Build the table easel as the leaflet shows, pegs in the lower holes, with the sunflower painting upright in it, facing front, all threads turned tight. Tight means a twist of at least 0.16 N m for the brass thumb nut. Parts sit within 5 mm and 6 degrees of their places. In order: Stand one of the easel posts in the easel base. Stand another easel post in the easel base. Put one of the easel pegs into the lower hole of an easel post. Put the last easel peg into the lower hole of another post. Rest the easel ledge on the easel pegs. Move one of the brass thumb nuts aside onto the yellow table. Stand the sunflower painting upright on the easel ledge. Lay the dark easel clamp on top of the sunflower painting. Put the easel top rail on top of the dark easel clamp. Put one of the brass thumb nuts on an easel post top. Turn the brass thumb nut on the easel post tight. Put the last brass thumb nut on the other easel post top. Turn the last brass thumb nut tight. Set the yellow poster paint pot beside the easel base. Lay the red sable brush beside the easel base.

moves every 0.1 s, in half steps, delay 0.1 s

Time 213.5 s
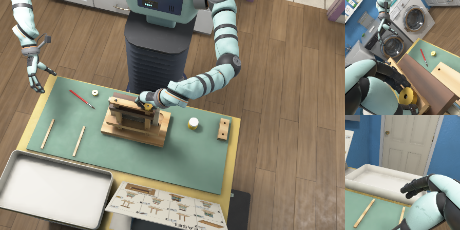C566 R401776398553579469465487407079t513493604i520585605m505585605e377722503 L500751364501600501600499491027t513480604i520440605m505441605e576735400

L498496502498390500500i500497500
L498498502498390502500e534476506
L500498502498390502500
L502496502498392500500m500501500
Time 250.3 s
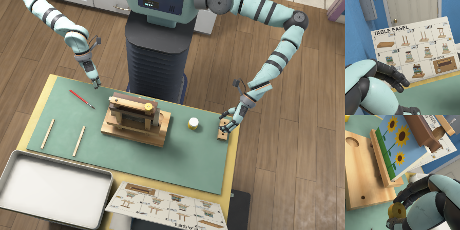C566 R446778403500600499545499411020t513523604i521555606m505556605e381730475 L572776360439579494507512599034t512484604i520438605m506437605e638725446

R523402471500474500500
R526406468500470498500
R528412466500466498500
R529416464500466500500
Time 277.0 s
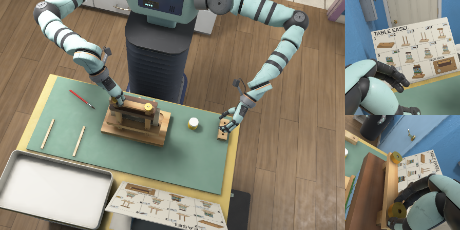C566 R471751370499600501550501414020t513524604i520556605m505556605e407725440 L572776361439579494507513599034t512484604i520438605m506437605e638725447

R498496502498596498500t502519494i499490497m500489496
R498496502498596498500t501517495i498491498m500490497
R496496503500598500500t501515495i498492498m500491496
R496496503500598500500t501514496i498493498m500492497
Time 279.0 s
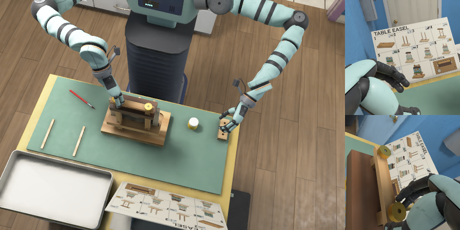C566 R470751371499600501568501427034t513516605i520563605m505563605e407724440 L572776361439579494506513599034t512484604i520438605m506437605e638725447

R498498502500390498500
R498498502500390498500
R500496502500390498500
R501496504500404500500t500504500i500496500m500496500
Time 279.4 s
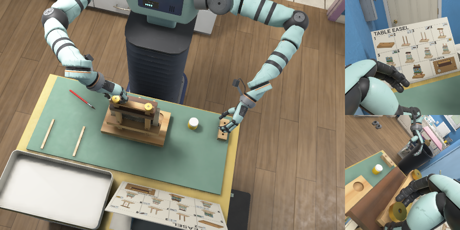C566 R470751371501600500599499511035t513516605i520563605m506563605e420728432 L572776360439579494506513599034t512484604i520438605m506437605e638725447

R501496504500440500500t500506500i500495500m500494500
R499496504500486502500i500495500
R497496505500540502500t500505500i500495500m500495500
R495496505500580502500t500502500i500499500m500499500
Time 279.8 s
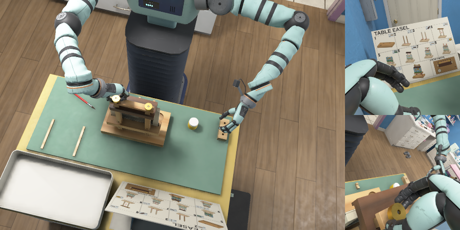C566 R471751371500600500599500514025t512520605i520558605m506557606e423727430 L572776360439579494507513599034t512484604i520438605m506437605e638725447

R495498503498596500500t501510498i499496499m499495498
R496498503498598498500t502519494i499492498m499491496
R498498502500598498500t502521492i499490497m499488495
R500496500500598498500t502517494i499492498
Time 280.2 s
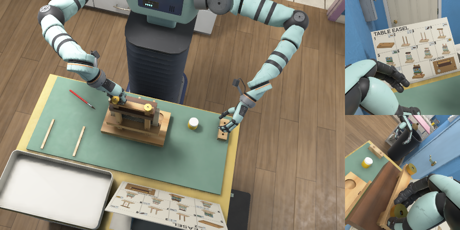C566 R470751371499600500584501445019t513525604i520555605m505558606e409726438 L572776361439579494507513599034t512484604i520438605m506437605e638725447

R498496500498596498500t501517494i499491497m500486495e481466516
R496496503498596498500t501516495i499492498
R496496503498598498500t501515495i499493498m500487496
R496496503500598498500t500514496i499494499m499489497
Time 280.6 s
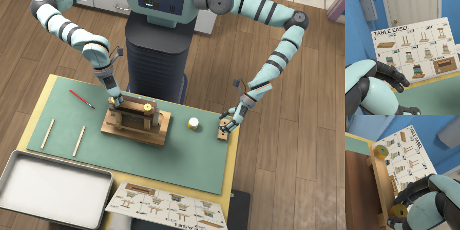C566 R471751370500600500525500403019t513524604i520554605m506558605e407717440 L572776361439579494506513599034t512484604i520438605m506437605e638725447

R496496503500598498500t500513496i499495499m499490497
R496496503500598500500t500511497i499496499m499491497
R496498503500596500500t500510497m500492497
R496498503498596500500t499509498i499497499
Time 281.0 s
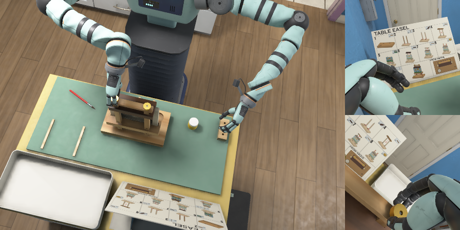C566 R471751370501600500454501411019t513524604i520554605m505558606e419705435 L572776360439579494506513599034t512484604i520438605m506437605e638725446

R496496503498598500500t499508498i499498499
R496496503500584500500m500493498
R497496505500548500500t499510497
Rt500511497i499497499
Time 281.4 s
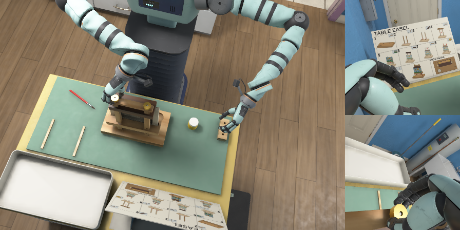C566 R470751370500600500413500451020t512523604i520554605m506557606e435696432 L572776360439579494507513599034t512484604i520438605m506437605e638725446

Rt500509498i500498500
R497496505
Rt500507499m500495499
R499496504500502500500t500502500i500499500m500499500
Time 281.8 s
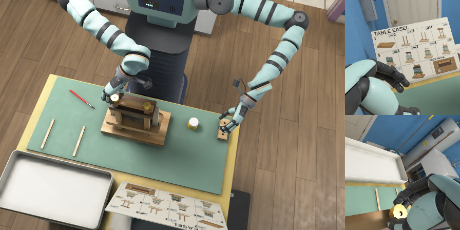C566 R470751370500600500412500452020t513522604i520554605m506557606e436696432 L572776360439579494507513599034t512484604i520438605m506437605e638725447

R499498504500490500500t499500500i500501500m500501500
R499498504500448500500t500499500i499502500m500502500
R499498504500408500500t500498499i499503499m500502499
R496498503500392498500t500497499i500503499m500503499
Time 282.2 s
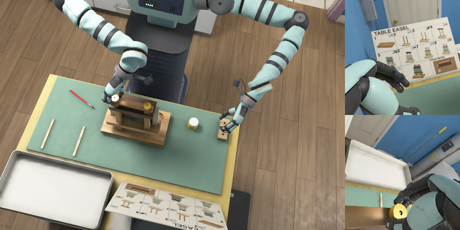C566 R471751370500600500443500418025t513521604i520557605m506560606e426700434 L572776361439579494507513599034t512484604i520438605m506437605e638725447

R496498503500390498500t499495500i500505500m500504500
R498496502498390498500t500495500i500506500m500503500
R500496502498388498500i500505501
R500496502500388498500i500502500
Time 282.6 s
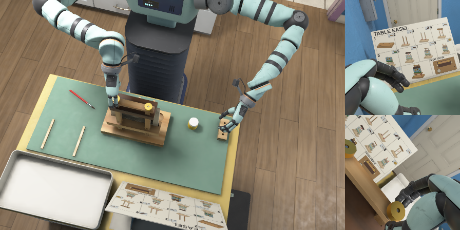C566 R471751371499600501523501403034t513516604i520563605m506563605e409715439 L572776361439579494507513599034t512484604i520438605m506437605e638725447

R498496502500390498500
R496496503498390498500e502560491
R496498503498390498500
R498498502500390498500
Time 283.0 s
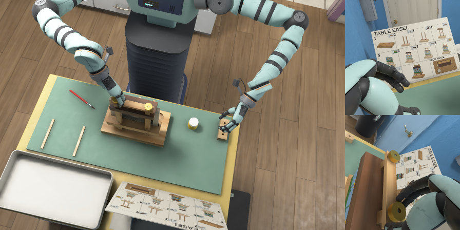C566 R470751371499600500587501451034t513516604i520563605m506563605e408727439 L572776361439579494506513599034t512484604i520438605m506437605e638725447

R500496502502390498500
R500496502500390500500
R500496502500404500500t500503501i500497501m500496500
R501496504500440500500t500505501i500496501m500495500
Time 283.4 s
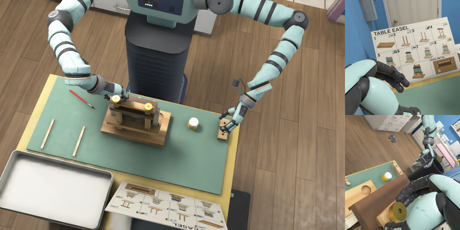C566 R470751370500600500598500519034t513516604i520562605m506563605e424726429 L572776360439579494506513599034t512484604i520438605m506437605e638725447

R499496504500486500500t500505500i500496500m500495500
R497496505500540502500t500506500i500494500m500494500
R495498505500580502500t500503499i500498499m500499499
R495498503498596500500t501510498i500495499m499496498
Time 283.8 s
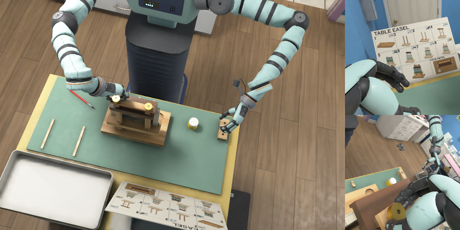C566 R471751371499600500600501497024t513521605i520557605m506557606e419728432 L572776360439579494507513599034t512484604i520438605m506437605e638725447

R496498503498598498500t502519494i499492497m499491496
R498498502500598498500t503524491i499488497m499486495
R500496502500598498500
R498496500498596498500t502521492m499484494
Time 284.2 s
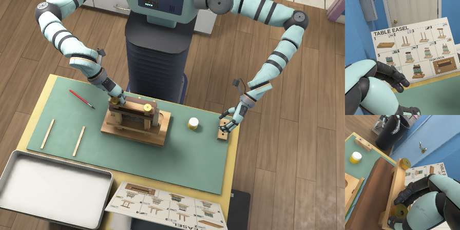C566 R471751371499600500572501431016t514527603i520552604m505559605e407724439 L572776361439579494507513599034t512484604i520438605m506437605e638725447

R496496501498596498500t501519493
R495496503500598498500t500517494i498494498m500486495
R495496503500598498500t499514495i499495498m500488496
R494498501498598500500t498512497i499497499m501489497
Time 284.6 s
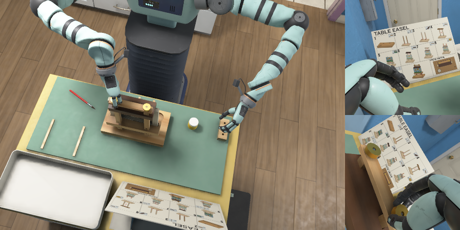C566 R471751370500600501508501400016t514527603i520552604m505559605e409713439 L572776360439579494506513599034t512484604i520438605m506437605e638725447

R494496501498598500500t498510497i499497499m500490497
R495496503500598500500t498509498i499498500
R495498503500598500500t497508498m500491498
R495498503498596502500t497507498i499499500m500492498
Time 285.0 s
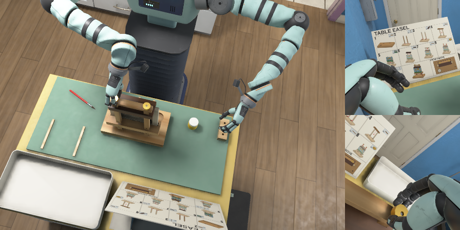C566 R471751370501600500431500427018t514525604i520552605m506558606e424701434 L572776360439579494507513599034t512484604i520438605m506437605e638725446

R495496505498584502500t498505499m500495499
R495496505498552500500t500502500i500500499m500499500
R497498505500506500500t501501500i500501500m499501500
R497498507500450500500t501500500m499502500
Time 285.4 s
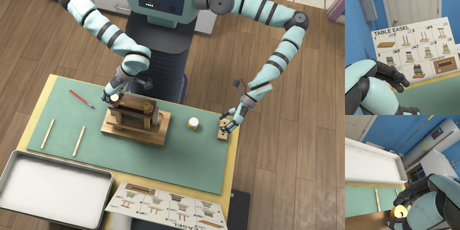C566 R470751370500600500413499450020t514523605i520553604m506559606e435695433 L572776360439579494507513599034t512484604i520438605m506437605e638725446

R497498505500408498500t500499499i500502500m500503499
R499498504500392498500t499498500i500502500m500503500
R499498504500388500500t498494500i500507500m500505500
R500498502500386500500t498493500i500508501m500503500
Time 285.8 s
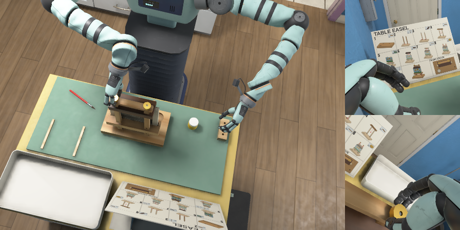C566 R470752371499600501470500405026t514521605i520557605m505562606e416706437 L572776361439579494507513599034t512484604i520438605m506437605e638725447

R500496502500388498500m500501500
R500494502497388496500t499497499i500503500
R498494502497388496500t499500500e475570507
R496496501497390496500
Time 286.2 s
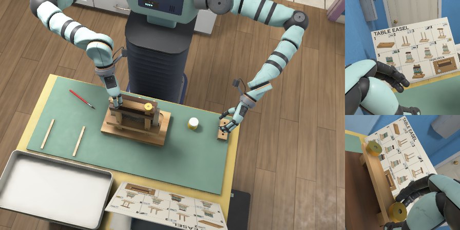C566 R471752371499600501560501420035t513515604i520563605m505563606e406720440 L572776361439579494506513599034t512484604i520438605m506437605e638725447

R496496501498390498500
R498496500498388498500
R498496502500390498500
R498496502500390498500
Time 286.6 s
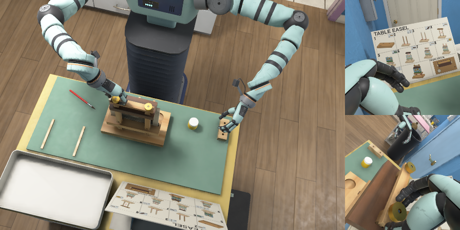C566 R470751371499600500598501480034t512516604i520563605m505563606e415728434 L572776360439579494506513599034t512484604i520438605m506437605e638725447

R501496504500402498500t500504500i500497500m500495499
R501496504500438500500t500505500i500496500m500494499
R499496504498486502500i500496500e526504489
R497496505498542502500t500504500i500496500m500495500
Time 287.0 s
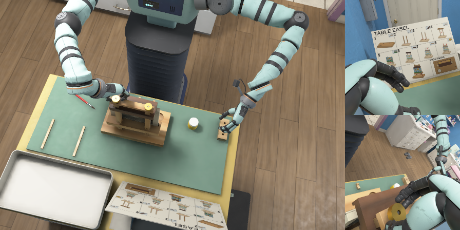C566 R471751371500600500598500522026t512519605i520559605m505558605e427726428 L572776360439579494507513599034t512484604i520438605m506437605e638725447

R495498503500580500500t500499500i500496500
R495498503500594498500t501502500i499500500m500501500
R496496503500598498500t502512497i499496499m500496498
R498496502498598498500t502522493i499492498m500490496
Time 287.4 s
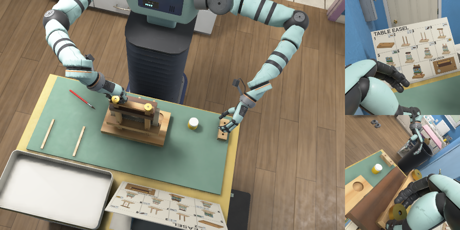C566 R470751371499600500592501462023t513522604i519557605m505559605e412730436 L572776361439579494507513599034t512484604i520438605m506437605e638725447

R498498500498598498500t503525491i499489497m499486495
R498498500500598498500t502521492m499485494e480470514
R496496503500598498500i499491497m499484494
R496496503498596498500t501518493
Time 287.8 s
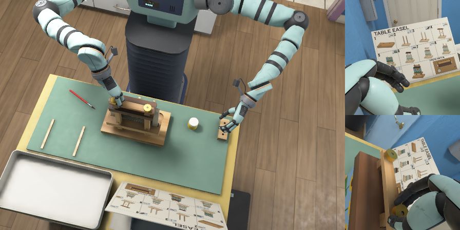C566 R471752371500600501542501409016t514527603i520553604m505559605e407723440 L572776361439579494506513599034t512484604i520438605m506437605e638725447

R496498503498596500500t500516495i499494499m499485495
R496496503500596500500t499514495i499495499m499488496
R496496501500598500500t499513496i499496499m499489497
R494498501498598500500t498511497i499497499m500490497
